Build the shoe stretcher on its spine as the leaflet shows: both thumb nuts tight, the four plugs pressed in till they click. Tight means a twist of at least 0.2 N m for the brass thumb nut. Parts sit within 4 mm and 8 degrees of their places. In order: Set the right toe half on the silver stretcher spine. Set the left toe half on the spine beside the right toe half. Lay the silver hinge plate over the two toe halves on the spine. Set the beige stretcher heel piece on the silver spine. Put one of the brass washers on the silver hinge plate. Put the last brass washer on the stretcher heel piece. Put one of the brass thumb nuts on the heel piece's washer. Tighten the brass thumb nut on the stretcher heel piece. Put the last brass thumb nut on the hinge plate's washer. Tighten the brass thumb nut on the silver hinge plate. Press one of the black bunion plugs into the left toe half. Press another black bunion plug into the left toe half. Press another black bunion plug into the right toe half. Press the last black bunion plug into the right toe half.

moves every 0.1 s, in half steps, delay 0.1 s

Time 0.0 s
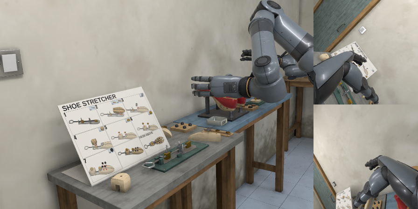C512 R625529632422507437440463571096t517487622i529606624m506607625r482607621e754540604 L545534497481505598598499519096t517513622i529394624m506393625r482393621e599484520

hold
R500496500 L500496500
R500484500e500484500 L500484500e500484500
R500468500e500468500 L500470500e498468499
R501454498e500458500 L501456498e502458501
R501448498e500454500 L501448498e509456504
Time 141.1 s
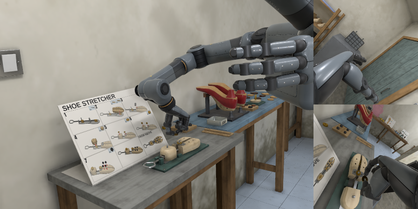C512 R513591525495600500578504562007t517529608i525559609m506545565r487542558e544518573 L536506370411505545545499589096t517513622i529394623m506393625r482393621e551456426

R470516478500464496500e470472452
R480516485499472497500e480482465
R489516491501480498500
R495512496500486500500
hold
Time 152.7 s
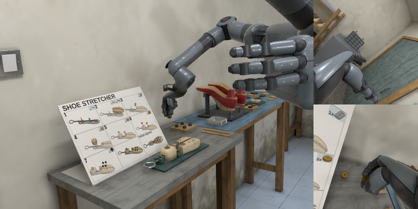C512 R511585580490599504459492591015t517534621i525563623m506567623r486543556e585490600 L536506370411505545545499589096t517513622i529394623m506393625r482393621e551456426

R515496378502454494500
R515496378501454494500
R515496380499454493500
R515498380499454493500
R513498379498452495500e440500468
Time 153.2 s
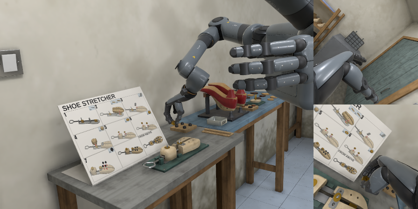C512 R515584547494600502424494565015t517534621i525563623m506567623r486543556e574490596 L536506370411505545545499589096t517513622i529394623m506393625r482393621e551456426

R511496378498450495500
R505498382496446494500
R502500390492444494500
R493502421491452496500
R485504454490462498500
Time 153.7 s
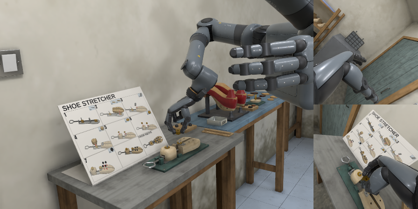C512 R517584515500600497402500521015t517534621i525563623m506567623r486543556e559491587 L536506370411505545545499589096t517513622i529394623m506393625r482393621e551456426

R479506489489474500500
R477508514489482500500
R467514531485480500500
R462522538482476501500
R470528535484480502500
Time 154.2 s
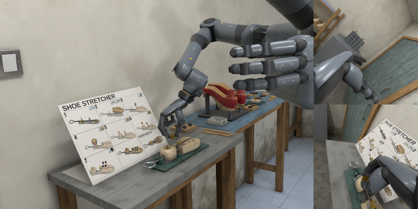C512 R510587515502599487400502496015t517534621i525563623m506567623r486543556e563491590 L536506370411505545545499589096t517513622i529394623m506393625r482393621e551456426

R482530523486484503500t505530486i499486495m500481491
R491520511
R498506504497498501500
hold
hold
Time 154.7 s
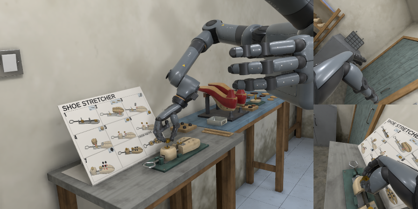C512 R507592518503598479401500486015t518533622i525563623m506566623r486543556e567493593 L536506370411505545545499589096t517513622i529394623m506393625r482393621e551456426

R499500502
hold
R500500500
hold
hold
hold
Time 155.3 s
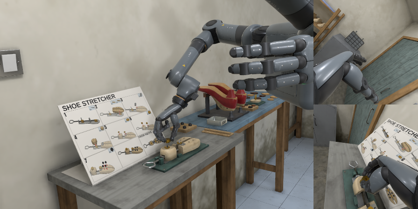C512 R507592518503598479401500486015t518533622i525563623m506566623r486543556e567493594 L536506370411505545545499589096t517513622i529394623m506393625r482393621e551456426

R500500500
R498504499504498502500
R497508497507498503500
R497508497
R499508497502500501500
R500510500
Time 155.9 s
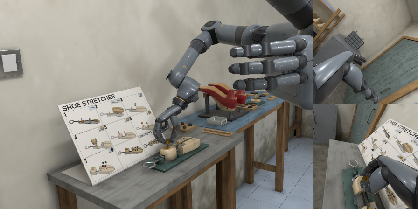C512 R506593518502598482401499485015t518533622i525563623m506566623r486543556e565494593 L536506370411505545545499589096t517513622i529394623m506393625r482393621e551456426

R500510500t503530486
R500510500
R500508500
R500506500
R500504500
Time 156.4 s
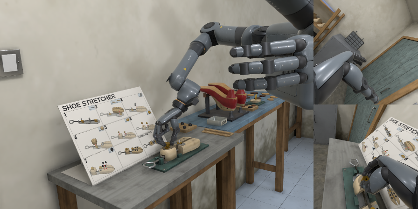C512 R506595518501598483401499485015t518533622i525563623m506566623r486543556e564496592 L536506370411505545545499589096t517513622i529394623m506393625r482393621e551456426

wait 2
R500502500t501516494i500493498m500490496
Rt500501500i500500501m500499500
R500502500503500499500t500499500i500501500m500501500
R500502500506500501500t500499500i500502500m500502500
R501502498513500501500t500499500m500502500e482494486
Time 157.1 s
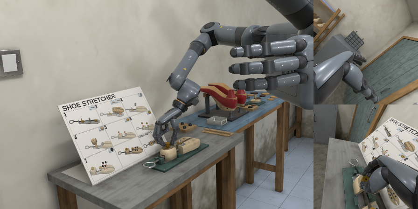C512 R506595518501599484401499485019t518531622i525564624m506567623r486543556e564496592 L536506370411505545545499589096t517513622i529394623m506393625r482393621e551456426

R501502498518500499500t500498500i500503500m500502500
R498500499522500501500m500502500
R498500499521500502500m500501500
R499498497513500501500i500499500m500499500
Rm500497500
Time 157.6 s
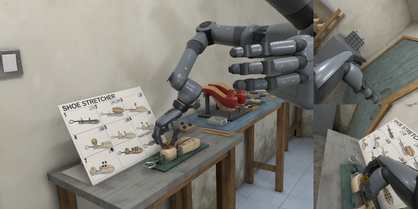C512 R506596518500600500401500485024t518528622i525567624m506570623r486543556e559494588 L536506370411505545545499589096t517513622i529394623m506393625r482393621e551456426

hold
Rt499499501i500501501m500500501r500497510
Rt499501501i500499501m500498501
Ri500498501
Rt500503501i500496501m500496501r500500503
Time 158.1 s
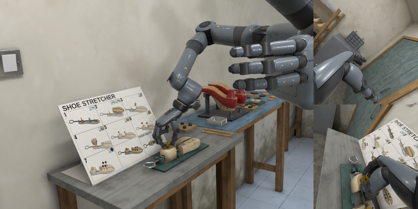C512 R506596518500600501401500485022t517528623i525566625m506567624r487540565e558494588 L536506370411505545545499589096t517513622i529394623m506393625r482393621e551456426

Rt500499500i500496500m500496500
Rt501513497i500494498m500494498r500501499
Rt503527490i499488495m500488495r500500497
Rt504533486i499485494m500486493
Rt503530487i499486495r500500497
Rt503530487i499485494m500485493r500500497
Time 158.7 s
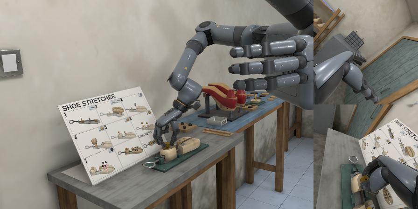C512 R506596518500600501401500485016t517532623i525563624m506565624r487540564e558494588 L536506370411505545545499589096t517513622i529394623m506393625r482393621e551456426

Rt503529488i499485495r500500497
Rt503527489i499486495m500485494r500500497
Rt502526490i499487496m500486495r500500497
R499500502500506500500t502523491i499488496m500488495
R500500500500528500500t502522492i499489496r500501498
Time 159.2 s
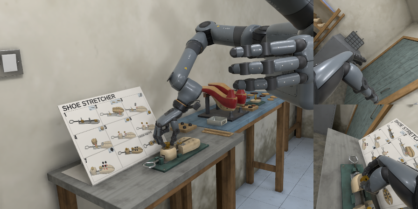C512 R506596518500600501401500486016t517531623i525563624m506565624r487540559e558494588 L536506370411505545545499589096t517513622i529394623m506393625r482393621e551456426

R498500499500556500500t502521493i499490497
R498502499500582500500t502520493m500489495r500501499
R498502499500600500500t502519493m500489496r500501499
R498500499500608500500i499491497m500490496r500501499
R498502499502610501500e447540431
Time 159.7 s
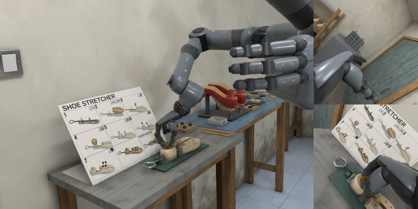C512 R505596518500600500415500552016t517531623i525563624m506565624r487542557e549501580 L536506370411505545545499589096t517513622i529394623m506393625r482393621e551456426

R500502500502610501500t502521493i499489497m500488496r500501499
R500500500500610500500t502523492m500488495
R502502501498610499500i499488496
R502502501500608500500m500487495e479518454
R502502501501608498500t502521492i499489496e480490456
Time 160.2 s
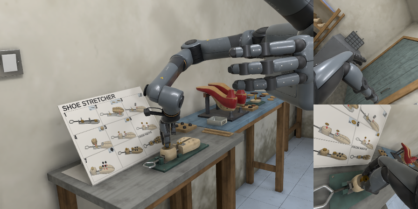C512 R504596519500600501502499600016t517531623i525563625m506565624r486543556e539513565 L536506370411505545545499589096t517513622i529394623m506393625r482393621e552456427

R502500501500608500500m500488495e487500470
R502500501499610502500
R502500501497610501500
R502502501497608501500
R502502501499606502500t502516495i499492498m500490497
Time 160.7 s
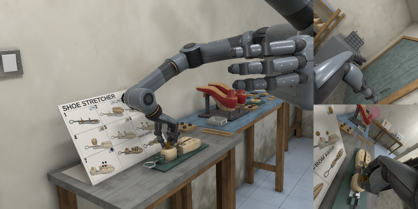C512 R504596520501600502587499549016t517531623i525563624m506565624r486543556e537516560 L536506370411505545545499589096t517513622i529394623m506393625r482393621e552456427

R502500501499590502500t501506499i500497499m500497499
R501500498499564502500t500499500i500501500m500501500
R501502498497512501500i500501500
R499502497498458499500t500499500i500502500m500502500
R497500497500418500500t500499500i500502500m500503500
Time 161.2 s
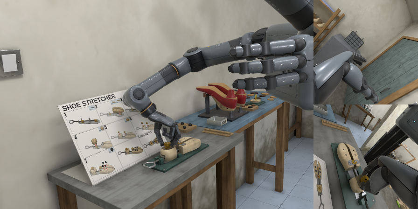C512 R505596520501600501600499501020t517529623i525564625m506567624r486543556e541521567 L536506370411505545545499589096t517513622i529394623m506393625r482393621e551456427

R498500495502396501500t499497500i500504500m500504500
R499500497502390501500m500501500
R498498499500388500500i500502499
R498498499500388500500e491454490
R500498500502388501500r500499502
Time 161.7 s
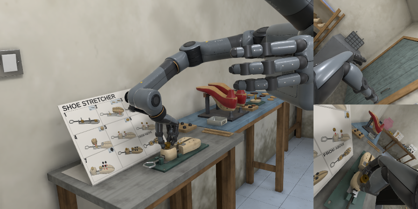C512 R504596519501600500556500583027t516526623i526569624m506569624r486543556e536515560 L536506370411505545545499589096t517513622i529394623m506393625r482393621e552456426

R501498498502390501500i500500501
R502498496503390499500
R501498498503392499500
R502500501500392500500i500499500
R502500501498392499500
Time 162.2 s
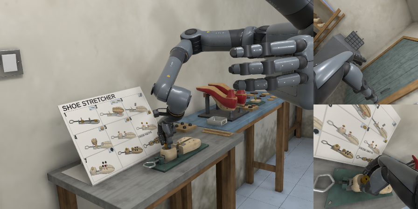C512 R505596518501600501456499590027t516526623i526570625m506569625r487542558e538502563 L536506370411505545545499589096t517513622i529394623m506393625r482393621e551456426

R504498500500392500500t500502500i500496499r500498509
R504498502500392500500t500504500i499494500
R504498502500394500500
R503498503500410500500t500504500i500496500e548468545
R500498504498436499500t500504500i500499500
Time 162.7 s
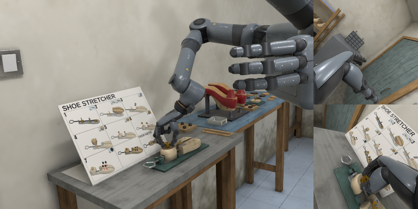C512 R506596518500600502401500510021t517529623i525564625m506569624r487540567e550492579 L536506370411505545545499589096t517513622i529394623m506393625r482393621e551456426

R497500501498490499500t501512497i499492498m500493498r500500499
R497502501498544499500t503526490i499484495m500486495r500500497
R496502498500582500500t505535484i498479492m500483493
R496500498500602500500t505531486i499482493m500486494r500500497
R496500500500608500500t505530487i499482493m500485494r500500497e446534438
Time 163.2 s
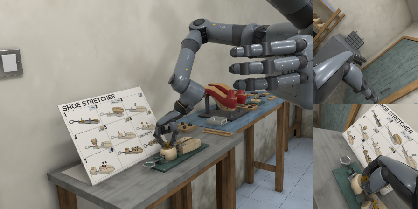C512 R505596518500600501406500533015t516532623i525562625m506566624r487540564e549492578 L536506370411505545545499589096t517513622i529394623m506393625r482393621e551455426

R497502501500610500500t504527489i499483494m500486495r500500497
R498502499502612501500t504525490i499485494m500487495r500500497
R500500500500610500500t504522491i499486495m500489496r500500497
R502502501500610500500t503520493i499487496m500490496
R502502501500610500500t503518494i499488497m500490497r500501498
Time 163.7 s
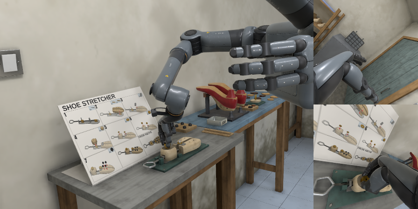C512 R504596518500600501481499598016t516532623i525562625m506566624r487540560e538503564 L536506370411505545545499589096t517513622i529394623m506393625r482393621e551455426

R502500501500608500500m500491497r500501498
R502502501498608499500t503517494i499488496
R502502501497608501500t502516495i499489496m500492497r500501499
R502502501499610502500t502515495
R503502499499610502500r500501499
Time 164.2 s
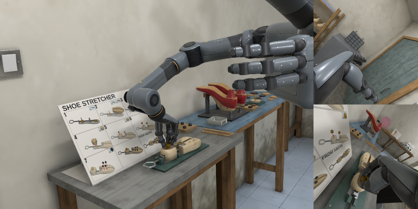C512 R504596520500600502575499566016t517531623i525562625m506566624r487541557e537515560 L536506370411505545545499589096t517513622i529394623m506393625r482393621e551455426

R503502499497606501500t502513496i499492497m500494498
R501502498497592501500t500504499i500497499m500498499
R501502498497566501500t500499500i500501500m500501500r500499501
R499500497497512501500i500501500m500502500
R500500496499458502500t500499500i500502500m500502500
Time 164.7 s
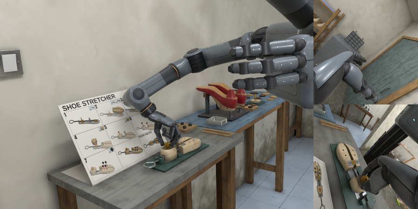C512 R505596520501600501600499494019t517529623i525563625m506567624r487542557e542522567 L536506370411505545545499589096t517513622i529394623m506393625r482393621e551455426

R498502495500418500500t500499500i500502500m500503500
R498500495500398500500t499497500i500504500m500504500
R497500497500390500500t499497499m500502500
R498500499500388500500i500502499m500499500
R498500499500388500500t500499500e491454492
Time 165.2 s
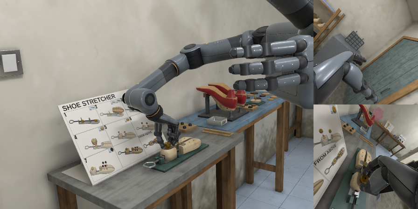C512 R504596519501600501572499569027t516526623i525569625m506571624r487541558e537517560 L536506370411505545545499589096t517513622i529394623m506393625r482393621e551455426

R499498497502390501500
R501498498502390501500i500501500r500500503
R502498501500390500500
R503500499501392498500t500499500
R503500499501392498500r500499503
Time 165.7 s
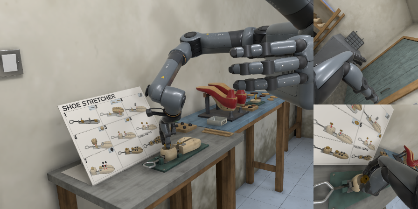C512 R505596518501600501475499597028t516525623i526570624m506569624r487541560e537505563 L536506370411505545545499589096t517513622i529394623m506393625r482393621e551455426

R503498499500392500500r500499504
R502498501500392500500t500502500i500498500m500501500r500499506
R502500501500392500500t500504500i500496500
R504500502500396500500e552462555
R503498503500410500500t500503500i500496500
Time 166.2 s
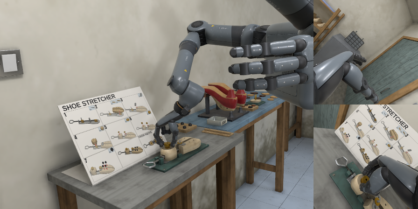C512 R505596518501600502404500528025t516527623i525568624m506570624r487540566e547494576 L536506370411505545545499589096t517513622i529394623m506393625r482393621e551455426

R501498503498432499500t500503500i500496500
R499500502498462499500i500496500
Rt501505499m500498500
Rt502519494i499491497m500491497r500500498
Rt503531487i499485494m500485494r500500497
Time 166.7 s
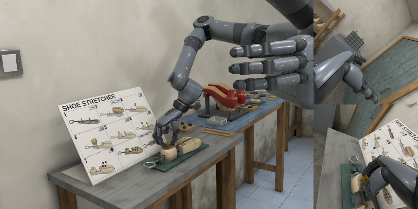C512 R506596518500600502401500485021t517529623i525564625m506569624r487540567e555489583 L536506370411505545545499589096t517513622i529394623m506393625r482393621e551455426

R497500501500506500500t504534484i499483493m500485494
R497500501500528500500t504532485r500500497
R497500501500556500500t504533484i499483493m500485494r500500497
R496500500500582500500t503529486i499484494m500486494
R496500500500600500500t502523491i499488496m500489496r500500497e446530444
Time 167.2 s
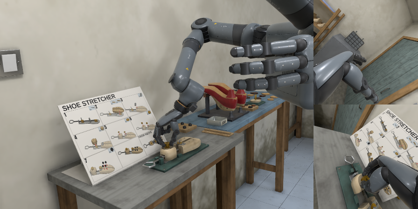C512 R506596518501600501401501515015t517533622i525562624m506567623r487540562e552491581 L536506370411505545545499589096t517513622i529394623m506393625r482393621e551455426

R497500501499608502500t503525490i499487496m500488496r500500497
R497500501501610503500t504527488i499486495m500487495
R499500502502610501500r500501498
R502500501500608500500t504526489i499487495r500501498
R500500500500608500500t503525489m500488495
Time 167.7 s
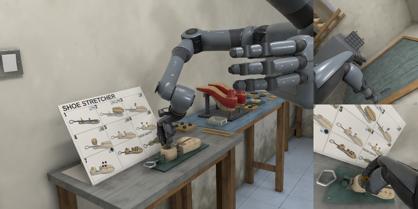C512 R504596518500600501462499593015t516533622i525562624m506567623r487540558e539502566 L536506370411505545545499589096t517513622i529394623m506393625r482393621e551455426

R500500500500608500500t503524490r500501499
R502500501500608500500i499488495
R504500502497608501500i499487495m500487495r500502499e494526484
R502500501497608501500t504525490
R503500499499608502500t504526488i499486495m500486494e507524509
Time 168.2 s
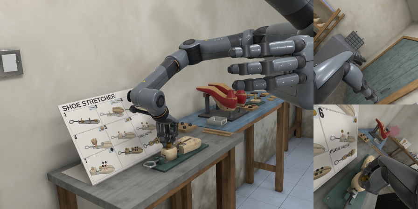C512 R504596519501600502560498580015t516533622i525563624m506567623r486542557e536513559 L536506370411505545545499589096t517513622i529394623m506393625r482393621e551456426

R503502499499608502500
R501502498499606502500t503521492i499489497m500489496
R500502500499592502500t501507498i500496499m500496499
R501502498497566501500t500499500i500501500m500501500
R501502498497510501500t499499500
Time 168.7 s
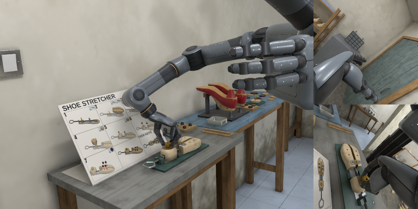C512 R505596520501600502600499499016t517532622i525563624m506568624r486543556e540519565 L536506370411505545545499589096t517513622i529394623m506393625r482393621e551456426

R500500496499456502500t499499500i500502500m500502500
R501500494499418502500t499499500i500502500m500503500
R501500494500398500500i500502500m500502500
R500500496500388500500m500499500
R499500497502386501500t500501499i500501500m500497500
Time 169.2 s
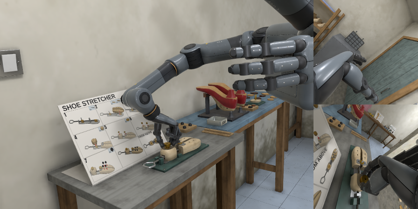C512 R505596519501600501585499552024t516528623i525567624m506570623r486543556e537517561 L536506370411505545545499589096t517513622i529394623m506393625r482393621e551456426

R497500501502386501500i500499499
R497500501500388500500e497450501 L499500502
R500500500500388500500
R503498499502388501500t500501500i500499500
R503498499502390501500
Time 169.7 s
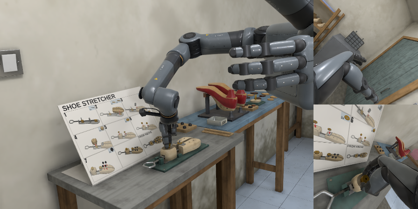C512 R505596518501600500496500600022t516529622i525567623m506568624r486543556e536506560 L536506370411505545545499589096t517513622i529394623m506393625r482393621e551456426

R501498498500392500500 L502498501
R503500499500392500500i500499500
R502500501500392500500t500496501i500501501m500502501r500497510
R502498501500392500500i500498501 L500500500
R503498503500394500500e552462555
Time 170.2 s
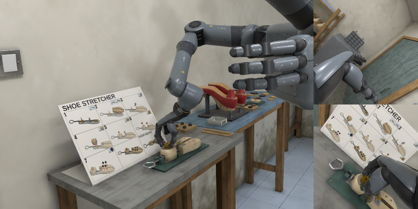C512 R505596518501600501412500547024t516527623i525567624m506569624r487541561e543494571 L536506370411505545545499589096t517513622i529394623m506393625r482393621e551456426

R503500503500410500500i500496500r500500503
R501500503500436500500t501506499i500497499m500497499
R499500502498490499500t502521495i499490497m500490497r500501498
R498500499498544499500t504534487i499484494m500483493r500500497
R497500497500582500500t504532486i499483493
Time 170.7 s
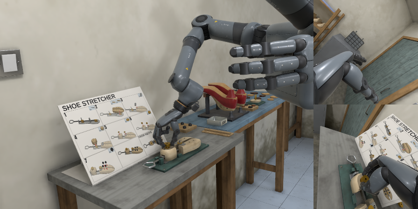C512 R506596518500600501400500500018t517531622i525564624m506566624r487541565e553488581 L536506370411505545545499589096t517513622i529394623m506393625r482393621e551455426

R496500498500602500500t504526490i499485495m500487495r500500497e448532445
R496500498499610502500t505529488i499483494m500485494r500500497
R496500498501610503500t506532485i499482493m500483493
R498500499500610500500t506533484i498481493r500500497
R497500501500612500500t506532485i499482493
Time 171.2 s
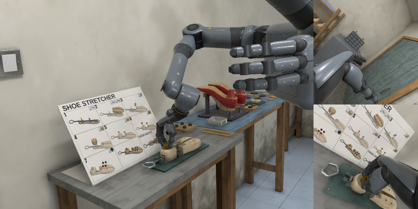C512 R505596518500600501442499582016t515532622i525563624m506566623r487540561e541497568 L536506370411505545545499589096t517513622i529394623m506393625r482393621e551456426

R499500502500612500500t506530487i499483494m500484494r500501497
R499500502500610500500t506529487m500485494
R499500502500610500500t506528488i499484494r500501498
R501500503500608500500t505526489m500486494r500501499
R501500503499608502500t505525490i499485495m500487495r500501499
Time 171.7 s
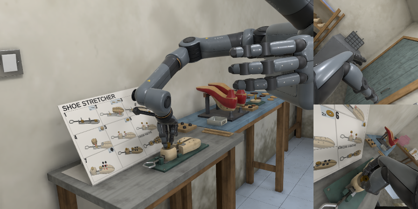C512 R504596519501600501543499590016t516532622i525563624m506566624r487541557e536510559 L536506370411505545545499589096t517513622i529394623m506393625r482393621e551456426

R501500503499608502500r500501499
R503500503499608502500t504524490i499486495m500488495
R503500503499606502500t503518494i499489497m500491497e520522535
R502500501500590500500t501506498i500496499m500497499
R502500501500564500500t499500500i500501500m500501500r500500501
